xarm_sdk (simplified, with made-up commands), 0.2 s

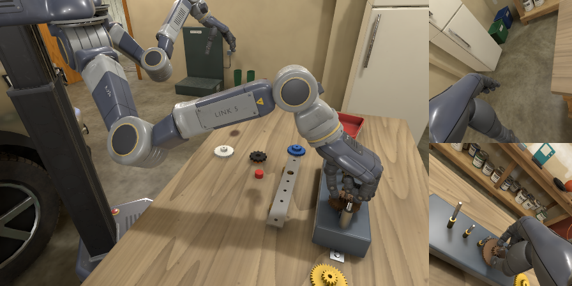R 509 -651 77, 2 -2 -100, 74 -67 2, 12, tips 15 28 125, 15 66 126, 6 44 74, -10 41 66, -21 39 59. L 542 133 187, 0 0 -100, -100 0 0, 96, tips 15 12 123, 21 -106 124, 4 -106 125, -13 -107 122, -28 -104 102. Base. Camera 174 -912 429, 25 81 -53, 95 -32 -5
right.set_servo_cartesian([509.2, -650.6, 77.2, 178.6, 0.0, 47.7])
right.set_gripper_position(104)
right.move_thumb(14.9, 27.9, 124.6)
right.move_index(15.4, 65.6, 125.6)
right.move_middle(6.4, 43.8, 74.0)
right.move_ring(-10.1, 40.6, 66.0)
right.move_little(-21.4, 39.0, 59.1)
left.set_servo_cartesian([541.5, 133.2, 186.5, 179.9, 0.1, -90.0])
left.set_gripper_position(850)
left.move_thumb(15.1, 12.0, 123.1)
left.move_index(21.1, -105.7, 124.2)
left.move_middle(4.0, -106.2, 125.3)
left.move_ring(-12.5, -106.9, 121.5)
left.move_little(-28.1, -104.4, 102.2)
base.move(0.0, 0.0, 0.0)

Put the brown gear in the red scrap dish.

right.set_servo_cartesian([509.3, -650.5, 77.1, 178.6, 0.1, 47.7])
right.set_gripper_position(34)
right.move_thumb(14.9, 33.6, 124.6)
right.move_index(15.4, 60.9, 125.5)
right.move_middle(6.1, 43.4, 74.2)
right.move_little(-21.2, 39.0, 59.2)
left.set_servo_cartesian([541.5, 133.0, 186.5, 179.8, 0.2, -90.0])
base.move(-0.1, 0.2, 0.0)
